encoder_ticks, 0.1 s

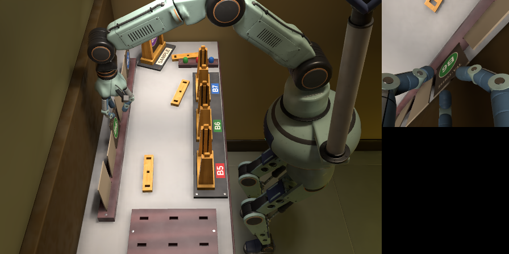R joints -8 35 71 -2 67 0, 579 75 186, -1 -1 -100, 99 13 -1, 34, tips 0 -26 147, 21 12 146, -22 13 147. Torso joints 269. Base. Camera 336 952 1095, 0 -66 -75, -100 0 -1
1962,2444,2854,2030,2810,2052,34,0,-26,147,21,12,146,-22,13,147,269,0,0,2048

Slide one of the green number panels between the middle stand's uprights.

1983,2495,2798,2039,2808,2107,34,0,-26,147,22,12,146,-22,12,147,269,0,0,2048
